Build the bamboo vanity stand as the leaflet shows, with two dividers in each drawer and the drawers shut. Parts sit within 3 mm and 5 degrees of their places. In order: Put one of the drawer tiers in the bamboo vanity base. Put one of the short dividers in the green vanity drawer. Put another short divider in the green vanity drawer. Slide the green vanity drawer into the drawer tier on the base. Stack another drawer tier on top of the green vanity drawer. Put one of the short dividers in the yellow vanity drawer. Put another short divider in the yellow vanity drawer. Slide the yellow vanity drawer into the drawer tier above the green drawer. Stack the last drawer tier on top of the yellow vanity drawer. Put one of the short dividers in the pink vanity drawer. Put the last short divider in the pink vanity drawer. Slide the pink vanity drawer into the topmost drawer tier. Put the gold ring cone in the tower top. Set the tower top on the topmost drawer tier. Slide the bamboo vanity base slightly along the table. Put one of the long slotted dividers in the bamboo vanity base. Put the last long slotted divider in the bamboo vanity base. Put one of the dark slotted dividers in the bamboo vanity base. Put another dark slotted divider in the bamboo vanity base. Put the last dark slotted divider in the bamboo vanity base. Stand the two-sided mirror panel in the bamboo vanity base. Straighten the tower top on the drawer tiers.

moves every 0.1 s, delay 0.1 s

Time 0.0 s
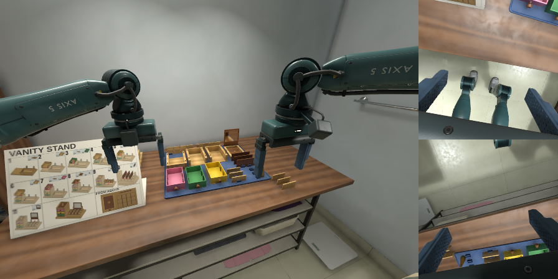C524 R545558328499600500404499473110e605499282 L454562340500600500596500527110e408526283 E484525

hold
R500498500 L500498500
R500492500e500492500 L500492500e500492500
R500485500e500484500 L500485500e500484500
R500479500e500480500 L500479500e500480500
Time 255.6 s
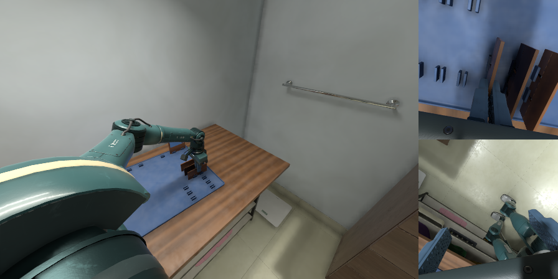C534 R609554248500600499500499400110e605496174 L488647395500600500441500581003e443560343 E540534

L500490500
L499479500
L494466500500498500500
L486457499500495500500
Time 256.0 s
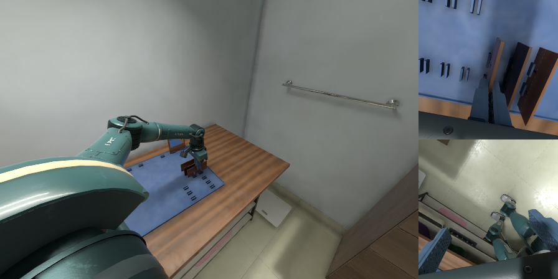C534 R609554248500600499500499400110e605496174 L487638395500600500440500580003e439556343 E540534

L473458498500490500500
L461466498500485500500
L452480498500481500500
L447492497499479500500
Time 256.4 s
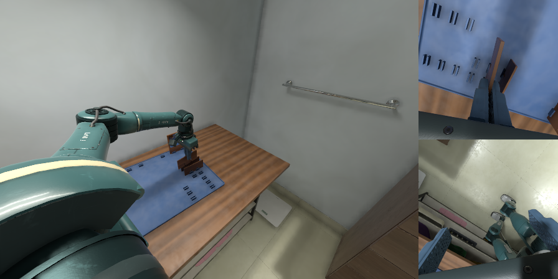C533 R609554248500600499500499400110e605496174 L471624394500600501424499565003e424549338 E540534

L444497497499478500500
L444497497500478500500
L444497497500479500500
L444497497500479500500
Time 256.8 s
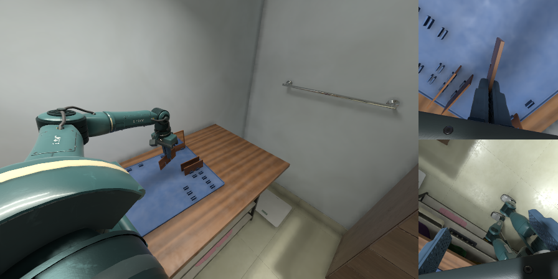C534 R609554248500600499500499400110e605496174 L446622393500600500407500537003e411547329 E540534

L444496498500478500500
L444496498500478500500
L446497497500479501500
L449497497500481501500
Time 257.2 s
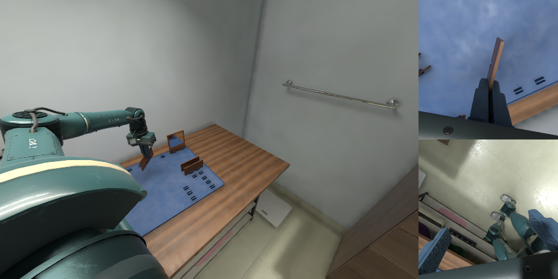C534 R609554248500600499500499400110e605496174 L421621392500600500400500504003e403544322 E540534

L455497498500483500500
L463498498500486500500
L474499499500490500500
L483499500500493500500
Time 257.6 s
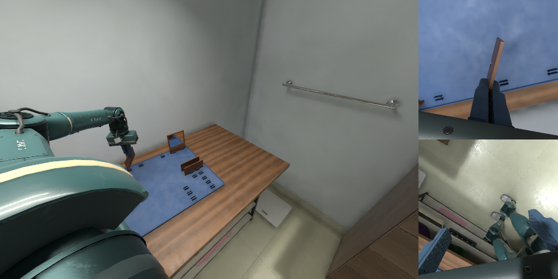C534 R609554248500600499500499400110e605496174 L404620391501600500402501482003e401543319 E540534

L491499500
hold
hold
hold
B496500505
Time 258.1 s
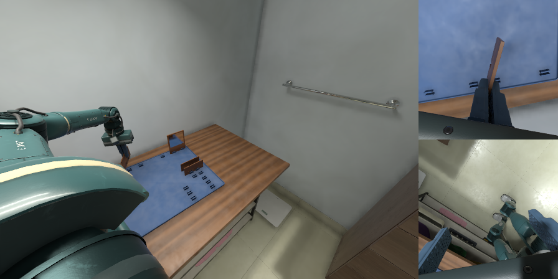C534 R609554248500600499500499400110e605496174 L402619391501600500402501479003e400543319 E540534

B486499519
B474498537
B466497549
B465497550
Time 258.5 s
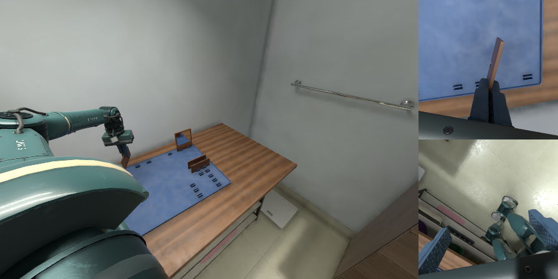C534 R609554248499600499500499400110e604496174 L402619391500600500402500479003e397543315 E540534

B472497541
B484498524
B493502512
B491509518
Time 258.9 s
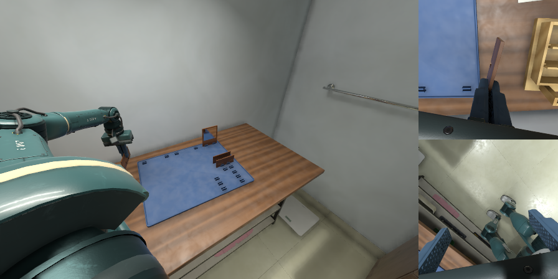C533 R609554248500600500500500400110e605496175 L402619392501600501402501479003e400543319 E540534

B481516535
B473521547
B472521549
B477518541
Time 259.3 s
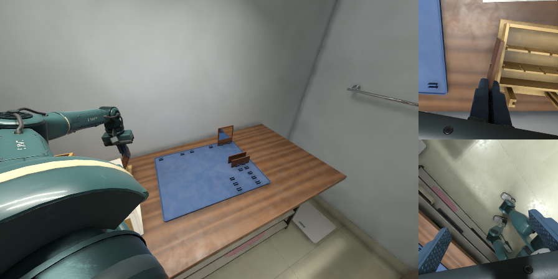C534 R609554248500600499500499400110e605496175 L402620391501600500402501479003e397543316 E540534

B487510524
hold
hold
hold
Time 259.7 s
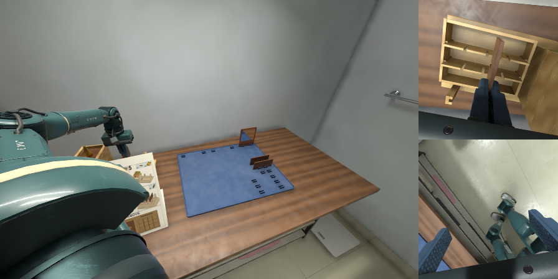C533 R609554248500600499500499400110e605496174 L402620391501600501402501480003e401543319 E540534

hold
hold
hold
hold
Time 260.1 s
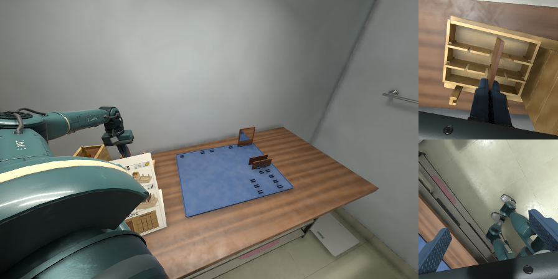C534 R609554248500600499500499400110e605496174 L402619391501600500402501480003e401543319 E540534

hold
hold
L500508500
L501516500
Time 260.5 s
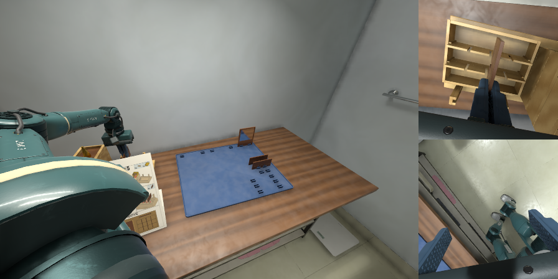C534 R609554248500600499500499400110e605496174 L402620391501600501402501479003e401544319 E540534

L501517500
L501514500
L500508500
hold
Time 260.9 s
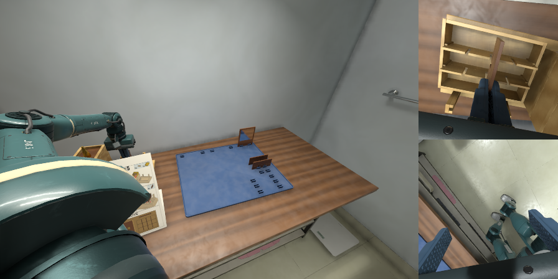C534 R609554248500600499500499400110e605496174 L402627391500600500402501480003e402545321 E540534

hold
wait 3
L501500500
L502500501
hold
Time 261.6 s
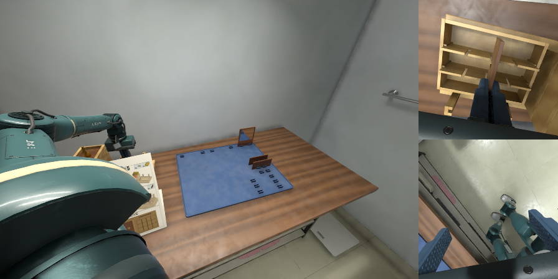C534 R609554248500600499500499400110e605496174 L403627392501600500402501480003e402545321 E540534

L500500500
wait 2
L500501500
L500502499
L500503499
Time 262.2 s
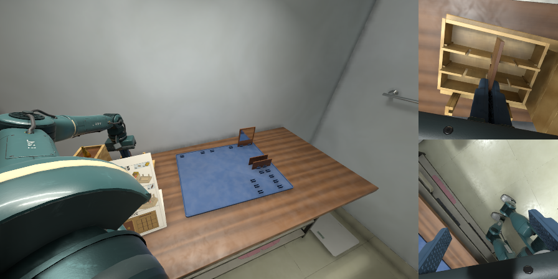C534 R609554248500600499500499400110e605496174 L403627391501600500402501480003e402545321 E540534

L499503499
L499504500
L500505500
L500506500
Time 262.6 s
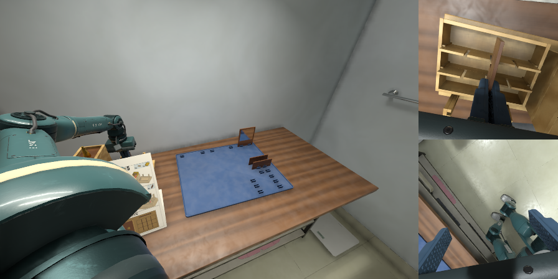C534 R609554248500600499500499400110e605496174 L402629391501600501402501479003e403545321 E540534

L500506500
L500505500
L501505500
L500505500
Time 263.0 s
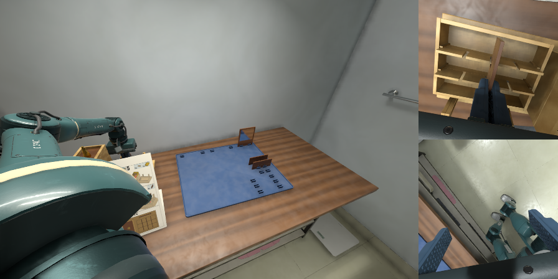C534 R609554248500600499500499400110e605496174 L402631391501600500402501480003e403546322 E540534

L500505500
L500505500
L500505500
L500505500
